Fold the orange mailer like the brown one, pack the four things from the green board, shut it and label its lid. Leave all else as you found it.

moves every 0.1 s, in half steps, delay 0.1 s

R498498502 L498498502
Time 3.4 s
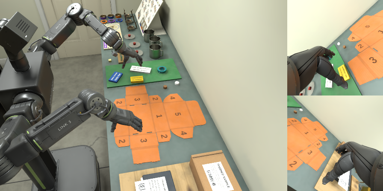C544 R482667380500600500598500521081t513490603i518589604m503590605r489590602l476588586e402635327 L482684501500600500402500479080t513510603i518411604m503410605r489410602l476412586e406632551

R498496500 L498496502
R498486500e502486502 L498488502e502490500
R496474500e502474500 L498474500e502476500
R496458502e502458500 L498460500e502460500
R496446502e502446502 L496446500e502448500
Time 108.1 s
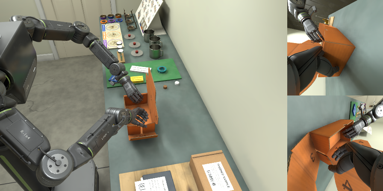C544 R498702415573569497485520597021t513522605i518556605m503556605r490556602l477558591e433654333 L489717466557582496484516597004t510467602i519452604m503450604r489448602l476446592e410649530

R508440450528506545500m500501500
R510444450528508545500
R510446450528508545500t500499500i500501500l500501500
R510450446526508545500
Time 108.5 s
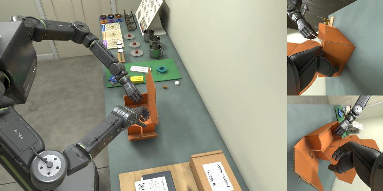C544 R499692407555583506486503599021t513523605i518556605m503556605r490557602l477558591e433645326 L489717466557582496484516597004t510467602i519452604m503450604r489448602l476446592e410649530

R511454439526508545500
R515466423526510543500
R520478405526512543500t500499500i500501500m500501500r500501500l500501500
R527494385526516541500
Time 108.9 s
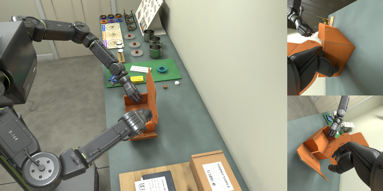C544 R500685398535593516492486599022t513522605i518557606m503557605r490557602l477559591e432642323 L489717466557582496484516597004t510467602i519452604m503450604r489448602l476446592e410649530

R528512377524518539500e489500488
R523544399519516531500
R517576433
R509604470507506512500
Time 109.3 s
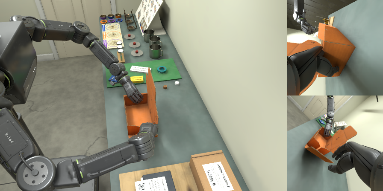C544 R503686381517595526504473596024t512521605i518558606m503558605r490558602l477559591e430643321 L489717466557582496484516597004t510467602i519452604m503450604r489448602l476446592e410649530

R504614494t500498500i500502500m500502500r500502500l500502500
R499612516
R496598534498500500500
R495568532
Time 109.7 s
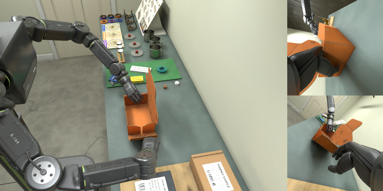C544 R504702377512595529508470595026t512520605i518559606m503559605r490559602l477561591e430650326 L489717466557582496484516597004t510467602i519452604m503450604r489448602l476446592e410649530

R497538522
hold
hold
hold
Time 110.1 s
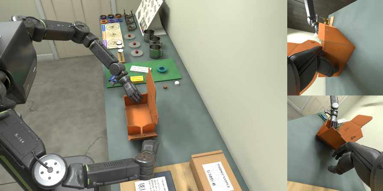C544 R503710381513595528508471595028t512519605i518559606m503559605r490560602l477561591e431654330 L489717466557582496484516597004t510467602i519452604m503450604r489448602l476446592e410649530

hold
R499492516500500496500t500497500i500503500m500503500r500503500l500503501
R495484530502500494500t500498500i500502500m500502500r500502500l500502501e495492488
R494476544504500490500t500495500i500505500m500505500r500505500l500505500
R492472550505498488500t500498500i500501500m500501500r500502500l500501500
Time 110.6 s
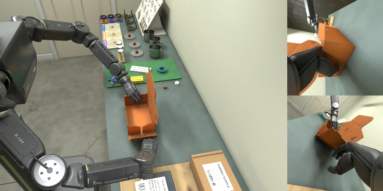C544 R503710383514595528507471595031t512518605i518561606m503561605r490562602l477564592e430654329 L489717466557582496484516597004t510467602i519452604m503450604r489448602l476446592e410649530

R488468555507494484500t500495500i500504500m500504500r500504500l500504500
R485464557509492482500t500498500i500501500m500501500r500501500l500501500
R485460561511488479500t501496500i500504500m500504500r500504500l500504500
R485460563513488479500
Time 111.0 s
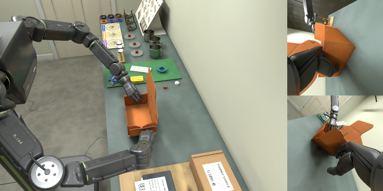C544 R501705391521593531503467595039t512513605i518565606m503565605r490565602l477567592e429653328 L489717466557582496484516597004t510467602i519452604m503450604r489448602l476446592e410649530

R485468567513486483500m500504500
R483476569511486487500t500499500
R483480571512484491500e511510522
R485484573510486494500
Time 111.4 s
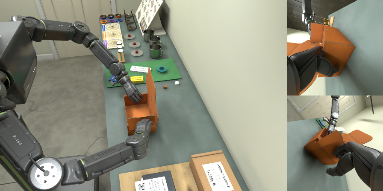C544 R499699401527588539493462592044t513511605i518567606m503568605r490568602l477570592e429655328 L489717466557582496484516597004t510467602i519452604m503450604r489448602l476446592e410649530

R487498573510490496500
R487514571506494498500m500499500
R489534563496496498500
R492548550484498497500t500502500i500501500m500497500r500498500l500498500
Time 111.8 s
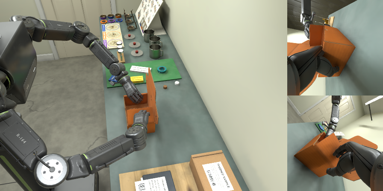C544 R497698412527585545486457589043t513511605i518565605m503569605r490568602l477570592e431657333 L489717466557582496484516597004t510467602i519452604m503450604r489448602l476446592e410649530

R496552536470500495500m500498500
R497548524462500494500t500503500i500499500m500498500r500497500
R499540512458500492500t500504500i500497500r500497500l500497500e533466511
R500532504460500492500t500508499i500495500m500498500r500494500l500494500
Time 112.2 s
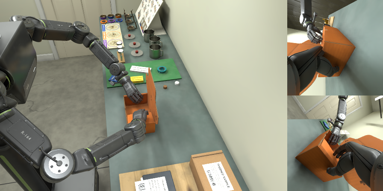C544 R496705419529589535485468594041t513513605i518566605m503566605r490566602l477568592e434657337 L489717466557582496484516597004t510467602i519452604m503450604r489448602l476446592e410649530

R502528498464500494500t500508499i500495500m500498500l500494500
R502524496470500495500t500507499i500495500m500497500r500494500l500495500
R504522494476500497500i500495499m500497499r500496500l500496500
R504518494480500497500t501505499i500495499m500496499r500496500l500496500
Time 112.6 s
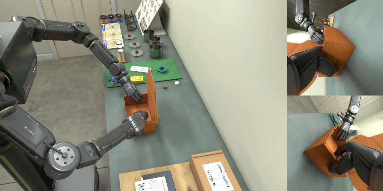C544 R496710418532593516484488598031t513519604i517561605m503564605r490560602l477562592e438652338 L489717466557582496484516597004t510467602i519452604m503450604r489448602l476446592e410649530

R504516494484500497500t501505499i500495499r500497500
R502514494488500499500t501506499i500495500m500497500l500498500
R502512494492500498500t501506499i500495499r500498500l500498500
Rt500506499i500494499m500497500r500498500
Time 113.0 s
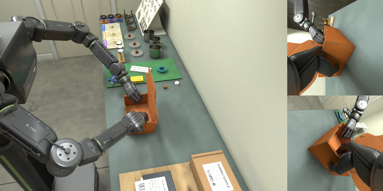C544 R496712417534594508483498599022t513524603i517557605m503560604r490556602l477558592e439651340 L489717466557582496484516597004t510467602i519452604m503450604r489448602l476446592e410649530

Rt500507499i500493499m500497500r500498500l500498500
R502504498t501508498i500492499m500497500r500498500l500498500
Rt501509497i500491498m500497499r500498500l500498500
Rt501512497i500489497m500496499r500497500l500497500
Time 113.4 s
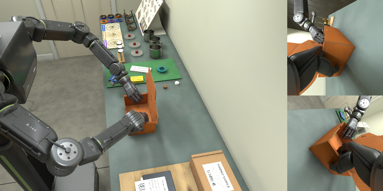C544 R496712417534594506484500599017t513526603i517556605m503556604r490554602l477555592e440651340 L489717466557582495484516597004t510467602i519452604m503450604r489448602l476446592e410649530

Rt501513496i500488497m500496499r500497499
R502508496508502496500t501514496i500488497r500496499
R502510494516502489500t502516495i500487497m500496499
R502512492523504483500t502517494i500487496
R504514492527504481500
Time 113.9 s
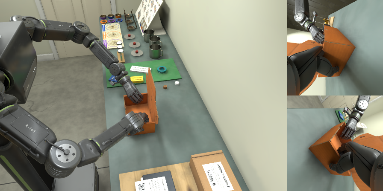C544 R496712417537592510484496599016t513526603i517555605m503555604r489553603l477553592e439651339 L489717466557582495484516597004t510467602i519452604m503450604r489448602l476446592e410649530

R504516492527504481500t502518493i500486495m500495498r501496498
R506518492527504481500t503519493i499486495r501495498
R506518492527504481500
R508520492527504481500t504520493i499485495m501494498
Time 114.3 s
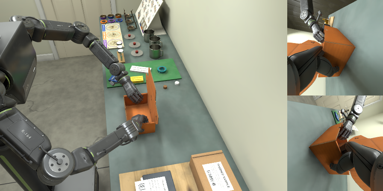C544 R496713417546586522485483597015t512527603i517555605m503555604r490554603l477553592e433656335 L489717466557582496484516597004t510467602i519452604m503450604r489448602l476446592e410649530

R508518492519504485500
Rt505521492i500483494m500493497r500493497l500498499
Rt505522490i500485495m500493497r500494498
hold
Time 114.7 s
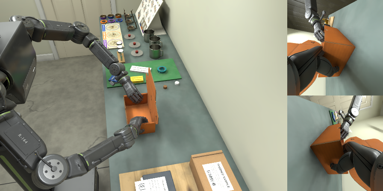C544 R496713416553580530484475595015t511528602i518555605m503556605r489555603l476554592e428661334 L489717466557582496484516597004t510467602i519452604m503450604r489448602l476446592e410649530

hold
hold
R508512502492500506500t503516495i499487497m500494498r501495498l501498500
R506512504482500511500t501505498i500496499m500498499r500498499l500499500
R506510508475498517500t500499500i500501500m500501500r500501500l500501500e545456514
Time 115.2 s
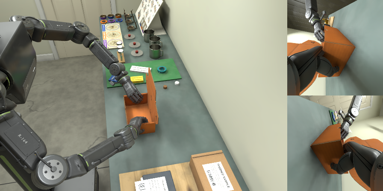C544 R496713416553580529484475596015t511529602i518556605m503556605r489556603l476554592e428661334 L489717466557582496484516597004t510467602i519452604m503450604r489448602l476446592e411649530

R506508510471498519500t500499500r500502500l500502500
R505506512469498519500t501499500i500501500m500502500r500503500l500503500 L500520500
R503500512469498519500t501499500i500502500m500503500r500503500l500503500
R501498512469498519500t501499500i500503500m500504500r500503500l500504500
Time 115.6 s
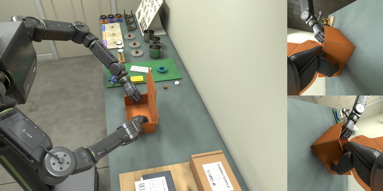C544 R496715417545588518484487598021t510525602i518559605m503558605r489557603l476556592e435655336 L489717466557582496484516597004t510467602i519452604m503450604r489448602l476446592e410649530

R501498512469498519500t503496502i500501500m500497500r500495499l500496500
R500498508r500493499l500494500
R500500504486500509500t502498501i500501500
R502500498t501507499i500498500m500501500r501500500l501502500
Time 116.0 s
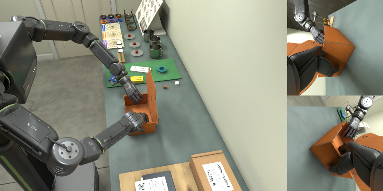C544 R496714418536593505484501599028t511519604i518561605m503558605r489555602l476555592e440650341 L489717466557582496484516597004t510467602i519452604m503450604r489448602l476446592e410649530

R502502496t502520495i500491498m500498499
R502502496t503530489i499485496m500494498
R500502498t503530488i499485496m500492497r500498499
Rt504528488i499485496m500492498r500495499
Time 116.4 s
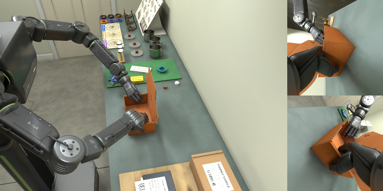C544 R496714417534594502484504599020t512525603i518557604m503557605r490555602l477556592e441650342 L489717466557582496484516597004t510467602i519452604m503450604r489448602l476446592e410649530

R500502502t504527488m501491497r500496499l499498500
R500502502508498502500
R500500500514500501500t504528488r500497499
R500498500520500503500m500493498
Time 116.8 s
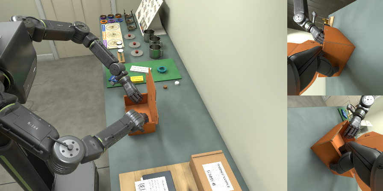C544 R496715417534594503484503599016t512526603i517555604m503555604r490553602l477555592e441650341 L489717466557582496484516597004t510467602i519452604m503450604r489448602l476446592e410649530

R500498500524500503500
R500496500524500505500t503526488r500497499
R500498498526500505500r500497499
R502498498526500505500i500491497r500496499
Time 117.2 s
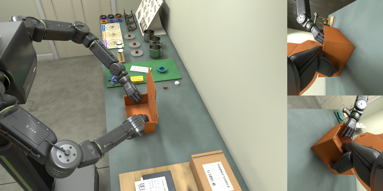C544 R496714417532594513484492598010t511529603i517552604m503552604r490552602l476555592e438653339 L489717466557582496484516597004t510467602i519452604m503450604r489448602l476446592e410649530

R502498498526500503500t504522490
R500498498526500503500t505524489i500490496m500493497r501496499l500499500
R500498500524500503500i500491497m500494498r501495498l501496499
R500498500518500503500l501496499
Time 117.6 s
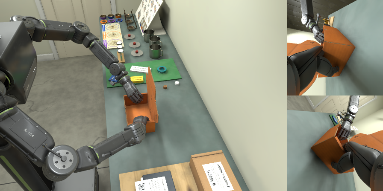C544 R496714416530592525484479596004t510533601i517549603m503551604r489552602l476555592e435656338 L489717466557582496484516597004t510467602i519452604m503450604r489448602l476446592e410649530

R502498502512500501500m501494498
Rl500496499
Rl500496499
Rm500494497
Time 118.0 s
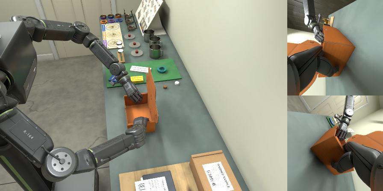C544 R496714416529590532484472595004t510533602i517549604m504550604r490552602l477555592e433659339 L489717466557582496484516597004t510467602i519452604m503450604r489448602l476446592e410649530

Rt505523490
R500498502502502498500t505521491i500493497
R500502502500504494500t504518493i500494498m500495498l499497500
R500508502499504488500t504516494i501496499r500495498e496498490
R500512502497504482500t504514495i500497499m500496498r500496499e494500490
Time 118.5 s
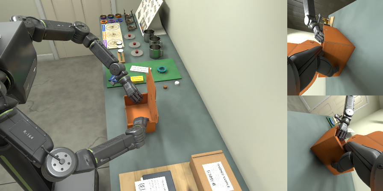C544 R496714416529590531484472595004t510532602i517549604m503550604r490552602l477556592e433659338 L489717466557582496484516597004t510467602i519452604m503450604r489448602l476446592e410649530

R500514504497504480500t503513495i500497499l500496499
R500514504495506478500t503512496i500498499
R500518504495506478500t503511496r500495498l501496499
R502520504493506478500
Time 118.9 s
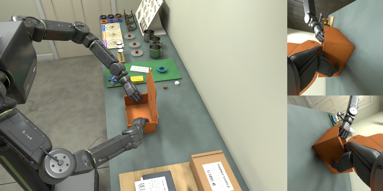C544 R496715416538588528484476596005t510532602i517549604m503550604r490552602l476555592e432658337 L489717466557582496484516597004t510467602i519452604m503450604r489448602l476446592e410649530

R502524504493506478500t503510497
R502526502493504480500
R502526502495504480500l502497500
Rt504512496i499496499m500498500r501498500l502498500
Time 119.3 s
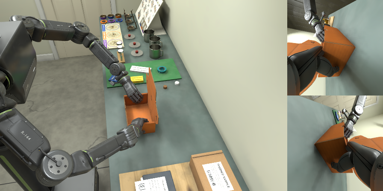C544 R497716416549584524484482597005t510532602i518549604m503550604r489552602l475554592e431658335 L489717466557582496484516597004t510467602i519452604m503450604r489448602l476446592e410649530

R502524502498502490500
R502524502498502494500l501497499
Rr500497499
hold
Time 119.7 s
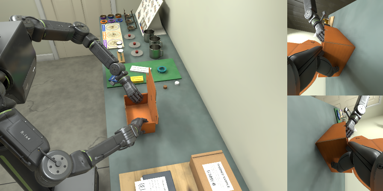C544 R497717416552582522484484597005t511533602i517549604m503551605r490552603l476555592e431658335 L489717466557582496484516597004t510467602i519452604m503450605r489448602l476446592e410649530

Rl501498500
Rt503508497i500497499r500498499
R502522502t501503500i500499500m500499500r500499500l500499500
R502520502t500499500i500501500m500501500r500501500l500500499
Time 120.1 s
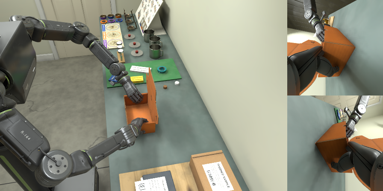C544 R497717416552582522485484597005t510532602i517549604m503551605r489552602l476555592e431658335 L489717466557582496484516597004t510467602i519452604m503450605r489448602l476446592e410649530

Rt500499500m500502500l500501500
R502518500t500499500i500502500m500502500r500502500l500502500
Rt500498500i500503500m500503500r500503500l500503500
R500512500
R494490498502502500500i500501500
R486464497504504508500t501497500i500501500m500502500r500502500l500502500
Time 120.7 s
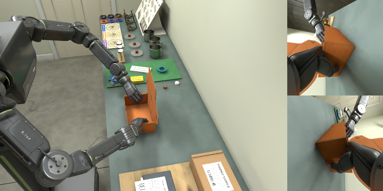C544 R497717416552582522485484597012t510529603i517553604m503554605r489556602l476558592e431658335 L489717466557582496484516597004t510467602i519452604m503450605r489448602l476446592e410649530

R482438495507506514500t502496501i500502501l501501500
R478420493507508516500t502495501i500503501e504448458
R478414491507508520500e504446460
R481416489509508522500t501497501e502450464
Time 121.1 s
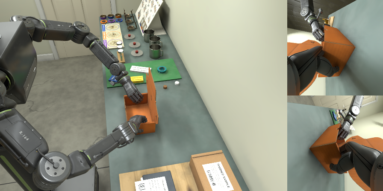C544 R494710415548585523488480597017t512525603i517555605m503556605r489557603l477559592e431654330 L489717466557582496484516597004t510467602i519452604m503450604r489448602l476446592e410649530

R505430470509510528500
R534446446512512534500
R557458429514512537500
R568464419514514539500i501501500
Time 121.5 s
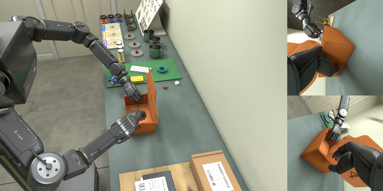C544 R494698411538589524496475597021t513522604i517556605m503556605r489557603l477559592e432647325 L489717466557582496484516597004t510467602i519452604m503450605r489448602l476446592e410649530

R572466417516514541500
R574466421514514539500
R583470436512512534500
R590474460509510526500
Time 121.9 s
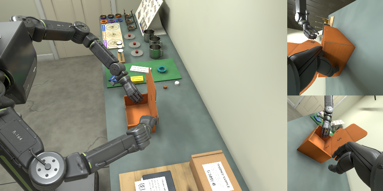C544 R504693399519594530510468594021t513522604i518557605m503556605r489557603l477559592e433646327 L489717466557582496484516597004t510467602i519452604m503450604r489448602l476446592e410649530

R588480492
R575486521502504508500
R542492546
R509496560e517494529
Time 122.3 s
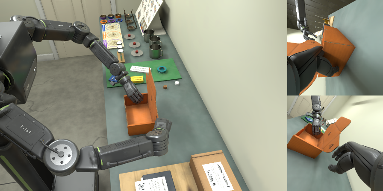C544 R517689394510594533517465592021t513522604i518557605m503556605r489557603l477559592e441645338 L489717466557582496484516597004t510467602i519452604m503450604r489448602l476446592e410649530

R474500545e493498484
R449502522
R438504507
R440504503
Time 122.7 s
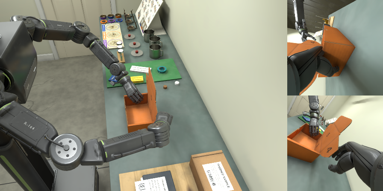C544 R516688402510594533518466592021t513522604i518557605m503556605r489557603l477559592e442644339 L489717466557582496484516597004t510467602i519452604m503450605r489448602l476446592e410649530

R444504511
R449504518i499500500
R447504530
R448504540
